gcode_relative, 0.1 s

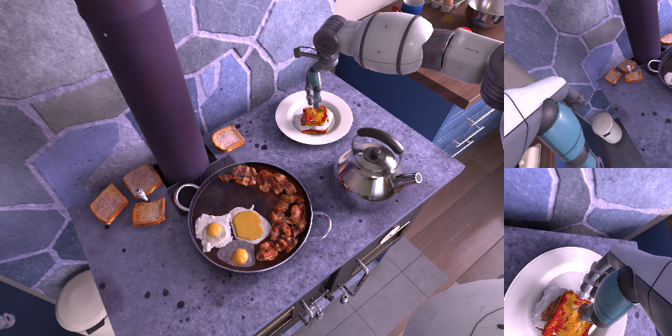R 869 -423 70, -36 22 -90, 78 -46 -43, 20, tips 21 37 153, 34 78 155, 9 78 154. L 515 482 334, 0 0 -100, -100 0 0, 119, tips 21 14 152, 30 -130 154, 6 -130 154. Base. Camera 268 185 839, 52 -28 -80, -56 -82 -7

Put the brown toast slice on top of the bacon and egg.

T1 G91 G1 X0.8 Y-0.5 Z0.7 A0.0 B0.0 C0.0 S20.1
